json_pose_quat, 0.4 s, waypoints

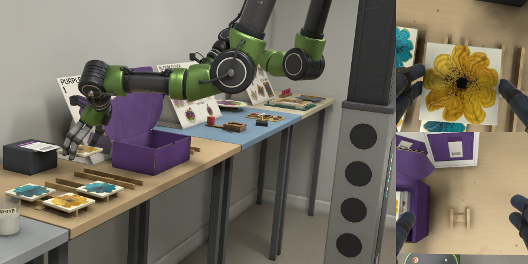R 553 -310 211, 48 3 -88, 7 -100 0, 116, tips 0 -67 146, 12 66 146, -12 66 146. L 595 269 114, 40 2 -92, 4 -100 -1, 85, tips 0 51 146, 12 -51 147, -12 -51 147. Base. Camera -290 1416 491, 41 -88 -21, -90 -44 6
{"right": {"position": [0.553, -0.310, 0.211], "rotation": [0.008, -0.968, -0.033, -0.249], "gripper": 0.116, "thumb": [0.000, -0.067, 0.146], "index": [0.012, 0.066, 0.146], "middle": [-0.012, 0.066, 0.146]}, "left": {"position": [0.595, 0.269, 0.114], "rotation": [0.008, -0.979, -0.019, -0.203], "gripper": 0.085, "thumb": [0.000, 0.051, 0.146], "index": [0.012, -0.051, 0.147], "middle": [-0.012, -0.051, 0.147]}, "base": [0.000, 0.000, 0.000]}

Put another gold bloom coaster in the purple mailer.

{"right": {"position": [0.554, -0.310, 0.210], "middle": [-0.012, 0.066, 0.147]}, "left": {"position": [0.567, 0.096, 0.126], "rotation": [0.002, -0.980, -0.011, -0.201], "gripper": 0.070, "thumb": [0.000, 0.037, 0.145], "index": [0.012, -0.039, 0.147], "middle": [-0.012, -0.039, 0.147]}}
